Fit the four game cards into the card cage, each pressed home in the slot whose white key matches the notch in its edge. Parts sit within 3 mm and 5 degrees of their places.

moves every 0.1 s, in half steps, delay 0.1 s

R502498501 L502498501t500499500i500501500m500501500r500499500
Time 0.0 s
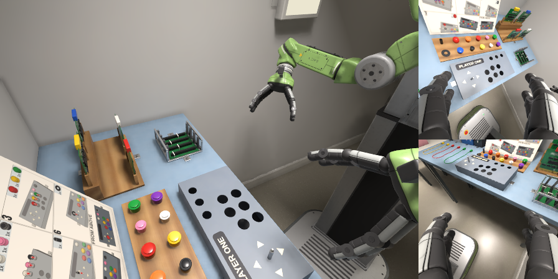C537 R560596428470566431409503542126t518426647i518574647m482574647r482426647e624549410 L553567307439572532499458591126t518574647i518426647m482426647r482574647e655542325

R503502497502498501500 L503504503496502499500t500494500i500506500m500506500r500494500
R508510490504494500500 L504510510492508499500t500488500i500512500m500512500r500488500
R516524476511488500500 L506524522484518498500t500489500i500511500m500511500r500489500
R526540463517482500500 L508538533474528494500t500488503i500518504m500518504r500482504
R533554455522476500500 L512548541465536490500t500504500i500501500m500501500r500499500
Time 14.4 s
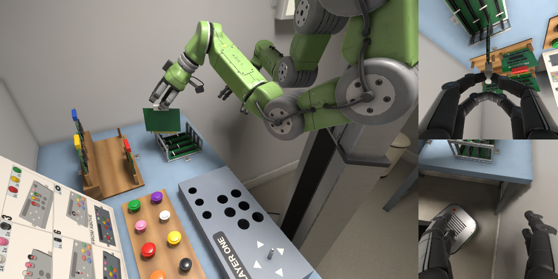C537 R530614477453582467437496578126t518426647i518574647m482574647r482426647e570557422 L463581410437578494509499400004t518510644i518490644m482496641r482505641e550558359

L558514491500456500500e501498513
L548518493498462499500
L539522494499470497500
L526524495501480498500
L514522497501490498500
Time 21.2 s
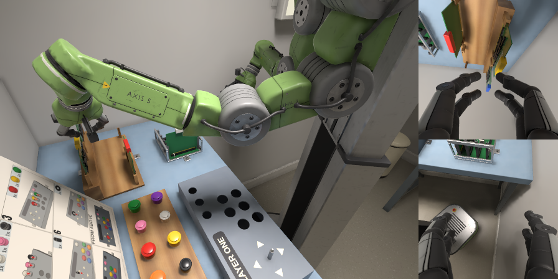C537 R530614477453582467437496578126t518426647i518574647m482574647r482426647e570557422 L420578370462577552419500442025t518520646i518479646m482480646r482521646e520551345

L475504486499520502500
L487506495499512502500
L496504500
hold
L502498501
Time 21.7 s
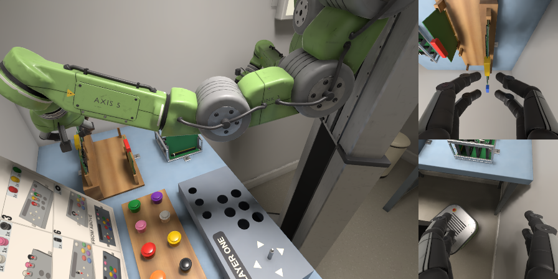C537 R530614477453582467437496578126t518426647i518574647m482574647r482426647e570557422 L415579367469577556412499453025t518520646i518479646m482480646r482521646e509547342

hold
L502500501
L500510504
L498520510t500499500i500502500m500501500r500498500
L497524512t500495499i500507498m500507498r500493498
L499522513t500498500i500502500m500502500r500498500
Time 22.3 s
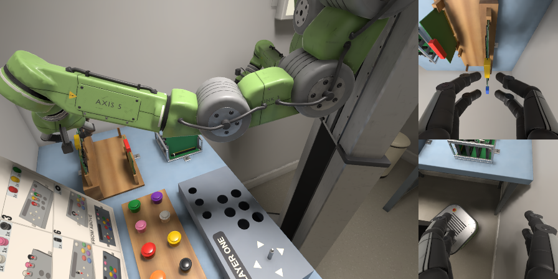C537 R530614477453582467437496578126t518426647i518574647m482574647r482426647e570557422 L414582368469577556412499453025t518520646i518480646m482480646r482520646e509547343

L501518509t500495499i500507498m500507498r500493498
L501510507t500484493i500523490m500522490r500477490
L501504503t500498499i500503499m500503499r500497499
Lt500493498i500509497m500508498r500492498
Lt500495499i500506498m500502500r500499500
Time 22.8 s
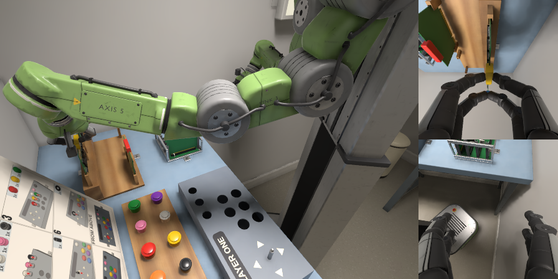C537 R530614477453582467437496578126t518426647i518574647m482574647r482426647e570557422 L414586370469577556412499453008t518513645i518489644m482493642r482506642e509549343

Lt500491497i500512496m500508497r500492497
Lt500479488i500529483m500524485r500476485
Lt500466477i500544465m500539468r500461468
Lt500464474i500546460m500541464r500459463
L502498501t500464474i500547460m500541464r500459463
L502492501i500547459
L502486501
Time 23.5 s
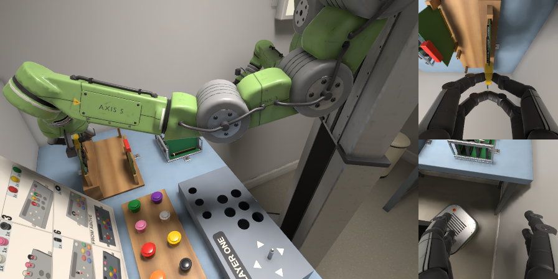C537 R530614477453582467437496578126t518426647i518574647m482574647r482426647e570557422 L414586370469577556412499452005t518511644i518490644m482496641r482505642e509549343

L502474501
L504468501
L504458501
L504456501
L502460501
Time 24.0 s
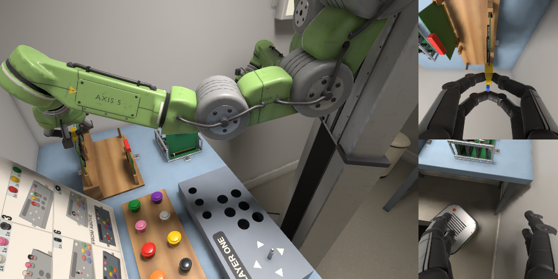C537 R530614477453582467437496578126t518426647i518574647m482574647r482426647e570557422 L414579370468577556412499452004t518511644i518490644m482496641r482505642e509547343

L502468501
L502480501
hold
hold
L507486503500496500500
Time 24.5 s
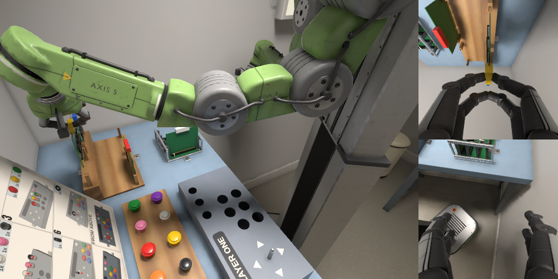C537 R530614477453582467437496578126t518426647i518574647m482574647r482426647e570557422 L414573370469577556412499452004t518511644i518490644m482496641r482505642e508544343

L517472511500488500500
L535462527500474500500
L554462543500462500500
L567464555500454500500
L573470559501448498500
